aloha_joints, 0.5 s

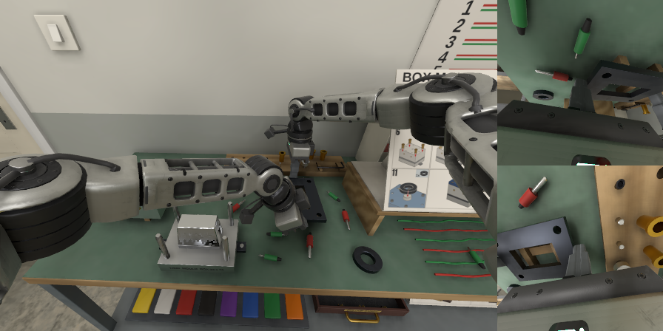R joints 98 41 -121 61 -68 76 -52, 538 -341 39, -9 4 -100, 92 -39 -10, 0. L joints 88 -17 -108 67 103 -42 -31, 373 -266 35, -4 -54 -84, 94 -30 15, 0. Torso joints 396. Base. Head -21 36. Camera 123 -32 444, 75 -28 -59, -35 -94 0
[1.528, -0.291, -1.877, 1.173, 1.792, -0.727, -0.545, 0.00, 1.717, 0.710, -2.112, 1.065, -1.183, 1.319, -0.914, 0.00, 0.396, 0.000, 0.000, 0.000, -0.362, 0.636]

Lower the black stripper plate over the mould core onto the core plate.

[1.768, -0.331, -1.922, 1.294, 1.735, -0.662, -0.076, 0.00, 1.829, 0.666, -2.111, 1.102, -1.156, 1.438, -1.055, 0.00, 0.396, 0.000, 0.000, 0.000, -0.362, 0.636]
